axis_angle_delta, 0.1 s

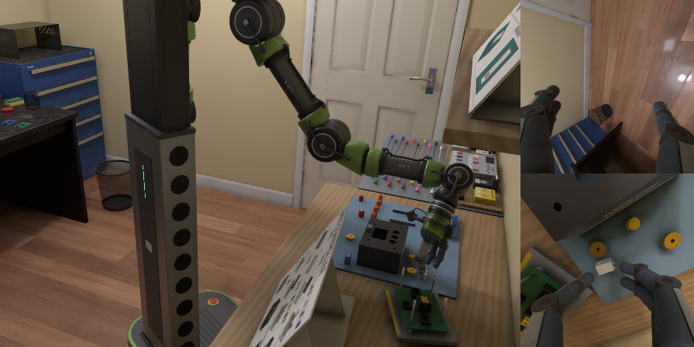R 276 -735 903, 0 0 -100, 99 11 0, 36, tips 0 -27 146, 12 26 147, -12 26 147. L 217 647 822, 54 41 -74, -62 -40 -67, 126, tips 0 75 145, 12 -74 147, -12 -74 147. Base. Camera -723 -1295 1620, 56 72 -41, 80 -60 3

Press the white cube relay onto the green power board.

right position: -0.1 0.0 -0.9; rotation: 0.03 0.05 -1.00 1.5; gripper: 3.6; thumb: 0.0 0.0 0.0; index: 0.0 0.0 0.0; middle: 0.0 0.0 0.0
left position: 0.0 0.0 0.0
base: 0.0 0.0 0.0
